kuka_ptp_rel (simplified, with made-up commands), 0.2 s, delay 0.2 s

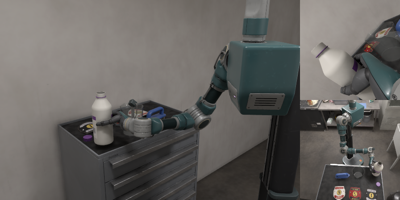R joints 20 21 -42 98 127 81 -16, 622 -170 137, 99 0 -15, 0 -100 1, 77, tips 14 1 124, 20 92 125, 3 93 125, -13 94 122, -28 90 109. Torso joints 877. Camera 318 859 557, 8 -95 -30, -100 -8 -1

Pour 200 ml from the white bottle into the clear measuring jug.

PTP_REL {A1 0.09, A2 0.00, A3 0.13, A4 0.29, A5 0.13, A6 0.10, A7 -0.38}
GRIP(61.9)
SET_little({little_x 0.1, little_y 1.6, little_z 0.0})
